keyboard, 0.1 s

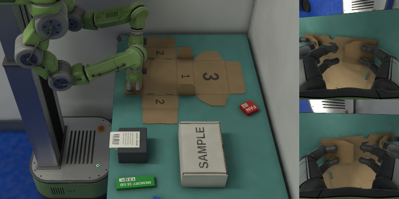R -73 1336 1334, -6 94 34, 2 -34 94, 48, tips 18 -32 131, 18 32 131, -18 32 131, -18 -33 131. L -71 1336 1453, -8 94 -34, 2 34 94, 48, tips 18 32 131, 18 -32 130, -18 -32 130, -18 33 131. Base. Camera 1355, 0 74 68, 100 0 0

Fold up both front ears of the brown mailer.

R> r9 s1 k1 e1 ring 0 1 -1 L> d1 r8 w1 i1
